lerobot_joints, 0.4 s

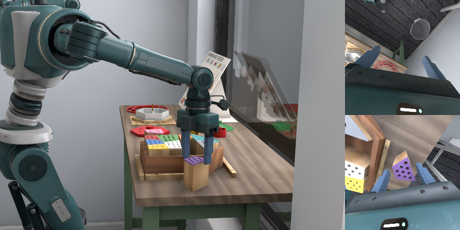R joints 77 106 -95 101 -90 72 -20, 264 -582 922, 0 0 -100, 24 -97 0, 68. L joints 39 108 -31 112 107 -94 12, 305 484 1105, 0 0 -100, 0 100 0, 110. Torso joints 435. Base. Camera -463 -1706 1305, 49 85 -20, 87 -50 1
{"right_j1.pos": 76.7, "right_j2.pos": 106.4, "right_j3.pos": -95.1, "right_j4.pos": 100.7, "right_j5.pos": -89.5, "right_j6.pos": 71.8, "right_j7.pos": -19.9, "right_grip.pos": 62, "left_j1.pos": 39.4, "left_j2.pos": 108.0, "left_j3.pos": -30.9, "left_j4.pos": 111.9, "left_j5.pos": 106.5, "left_j6.pos": -93.8, "left_j7.pos": 12.0, "left_grip.pos": 100, "t1.pos": 435.1, "forward.pos": 0.0, "left.pos": 0.0, "turn_left.pos": 0.0}

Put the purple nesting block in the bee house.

{"right_j1.pos": 76.4, "right_j2.pos": 106.2, "right_j3.pos": -95.7, "right_j4.pos": 100.5, "right_j5.pos": -89.6, "right_j6.pos": 70.8, "right_j7.pos": -19.9, "right_grip.pos": 62, "left_j1.pos": 39.4, "left_j2.pos": 108.0, "left_j3.pos": -30.9, "left_j4.pos": 111.9, "left_j5.pos": 106.5, "left_j6.pos": -93.8, "left_j7.pos": 12.0, "left_grip.pos": 100, "t1.pos": 435.1, "forward.pos": -0.1, "left.pos": -0.2, "turn_left.pos": 0.0}
